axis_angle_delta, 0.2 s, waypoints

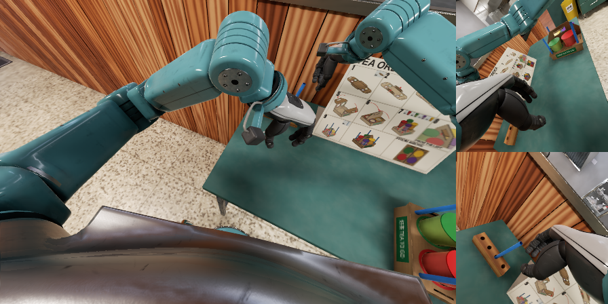R 632 -185 227, 3 -1 -100, 100 -2 3, 25, tips 15 27 124, 23 66 125, 6 69 125. L 370 -73 240, 1 -4 -100, -38 92 -4, 41, tips 15 -18 124, 24 -75 125, 6 -75 125. Base. Camera 147 13 533, 50 10 -86, 20 -98 0

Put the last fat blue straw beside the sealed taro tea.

right position: 2.4 1.2 -0.6; rotation: 0.05 0.08 -1.00 7.5; gripper: 2.1; thumb: 0.1 0.5 -0.1; index: 0.0 -0.2 -0.1; middle: 0.0 -0.3 -0.1
left position: 0.0 0.0 0.0; gripper: 4.2; thumb: 0.0 0.0 0.0; index: 0.0 0.0 0.0; middle: 0.0 -0.1 0.0
base: 0.0 0.0 0.0
